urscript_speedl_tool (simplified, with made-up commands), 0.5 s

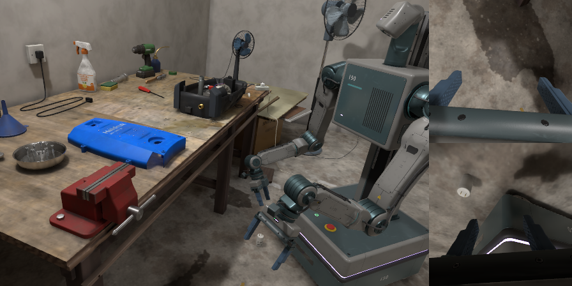R 324 890 1295, 36 88 -30, 58 4 81, 64. L 184 631 671, -41 90 -17, -58 -11 81, 110. Camera 1087, 3 41 91, 100 -8 0

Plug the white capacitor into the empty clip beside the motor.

right: speedl(in_tool([0.063, -0.039, 0.094, 0.61, -0.43, 0.83]), a=5)
right: rq_move(107)
left: speedl(in_tool([0.000, -0.001, -0.001, 0.00, 0.00, 0.00]), a=5)
left: rq_move(0)
